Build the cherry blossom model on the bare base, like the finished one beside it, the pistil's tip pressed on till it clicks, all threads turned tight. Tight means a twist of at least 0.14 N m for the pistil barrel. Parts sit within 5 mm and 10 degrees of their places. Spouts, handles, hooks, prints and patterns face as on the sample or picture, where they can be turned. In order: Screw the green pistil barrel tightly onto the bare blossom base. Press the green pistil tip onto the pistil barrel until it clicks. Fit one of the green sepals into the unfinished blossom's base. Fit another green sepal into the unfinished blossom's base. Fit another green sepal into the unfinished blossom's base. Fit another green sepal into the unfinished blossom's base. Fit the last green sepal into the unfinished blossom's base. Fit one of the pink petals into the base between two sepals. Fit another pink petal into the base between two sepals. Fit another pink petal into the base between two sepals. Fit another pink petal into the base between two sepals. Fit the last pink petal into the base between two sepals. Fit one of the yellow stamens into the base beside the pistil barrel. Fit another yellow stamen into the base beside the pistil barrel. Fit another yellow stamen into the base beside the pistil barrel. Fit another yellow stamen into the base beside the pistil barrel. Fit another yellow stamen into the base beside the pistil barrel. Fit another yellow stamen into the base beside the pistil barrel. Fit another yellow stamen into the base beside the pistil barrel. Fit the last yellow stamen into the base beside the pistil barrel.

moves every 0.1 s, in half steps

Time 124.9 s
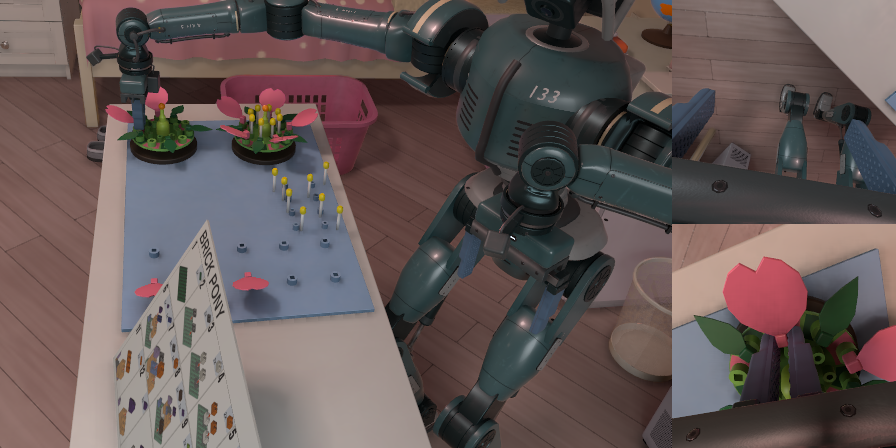C538 R416704580500600501493499600014e489640594 L568655414500600500436499577110e641612402

hold
hold
R500494500
R502480501501500498500
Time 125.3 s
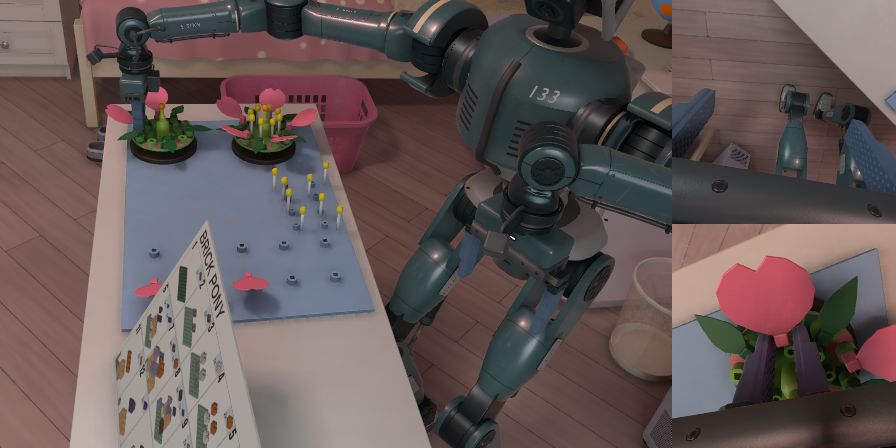C538 R416703580500600501493499600017e489640594 L568655414500600500436499577110e641612402

R506468496501498498526
R511466485500492500500
R524472466500482500500
R539478439501472498500
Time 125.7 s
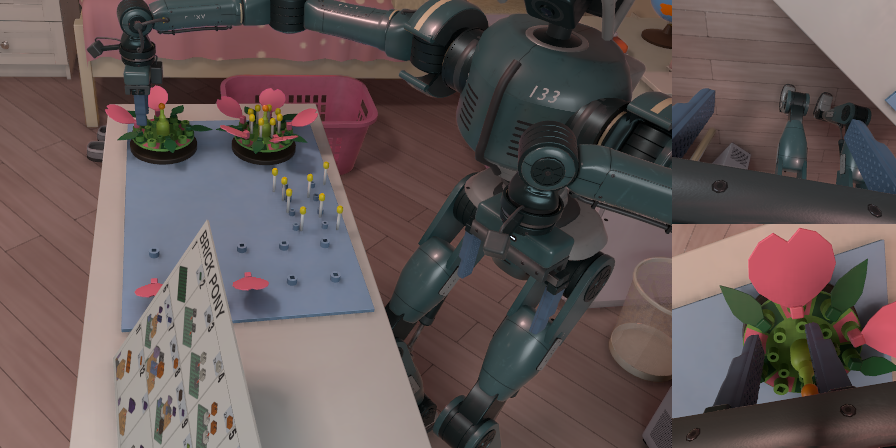C538 R419697575500600501484499599041e490637597 L568655414500600500436500577110e641612402

R555486417501460498500
R566494402501452498500
R573500394499450497500
R574504392499450496500
